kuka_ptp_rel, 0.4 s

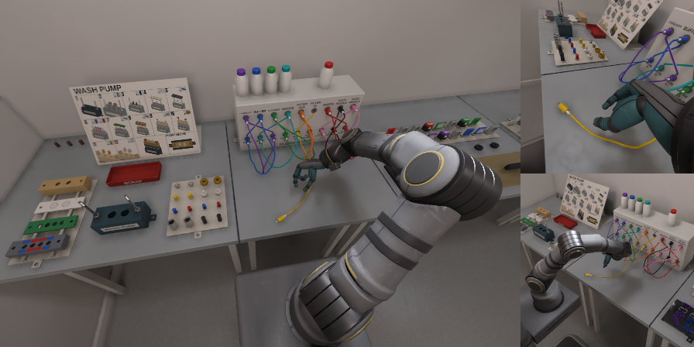R joints 67 35 45 106 16 59 -64, 404 -61 92, -41 29 -86, 75 65 -14, 11, tips 13 23 105, 13 56 106, 5 37 62. Torso joints 569. Base. Head -10 51. Camera 14 145 675, 62 -11 -78, -17 -98 0

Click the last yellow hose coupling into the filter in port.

PTP_REL {A1 6.49, A2 3.58, A3 -0.20, A4 8.49, A5 8.66, A6 -4.40, A7 -0.82}
GRIP(11.4)
